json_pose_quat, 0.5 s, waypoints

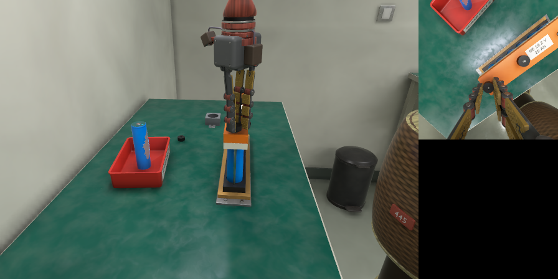R 545 -163 202, -1 0 -100, -82 -57 1, 23. Base. Camera 725 379 444, -19 -87 -45, -98 22 -1
{"arm": {"position": [0.545, -0.163, 0.202], "rotation": [0.003, 0.887, -0.462, -0.003], "gripper": 0.023}, "base": [0.000, 0.000, 0.000]}

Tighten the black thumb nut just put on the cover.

{"arm": {"rotation": [0.004, 0.511, -0.860, -0.002], "gripper": 0.014}}
